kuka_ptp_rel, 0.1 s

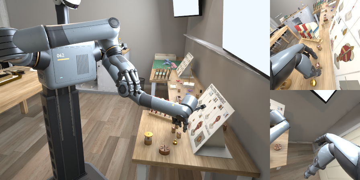R joints 96 47 -66 104 -111 89 -103, 504 38 383, 0 0 -100, 100 0 0, 96, tips 17 -13 122, 29 106 123, 6 107 125, -18 107 121. L joints 45 3 27 46 -38 -112 145, 563 406 75, 11 11 -99, 91 -40 5, 23, tips 17 -19 124, 26 -73 125, 6 -44 75, -13 -40 67. Torso joints 686. Base. Camera 1040 -440 632, -67 66 -34, 69 72 2

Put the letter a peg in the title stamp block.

R: PTP_REL {A1 -0.02, A2 -0.01, A3 -0.01, A4 -0.06, A5 -0.01, A6 -0.03, A7 -0.04}
L: PTP_REL {A1 -0.22, A2 -0.53, A3 0.08, A4 0.45, A5 -0.07, A6 -0.14, A7 0.60}
L: GRIP(22.6)
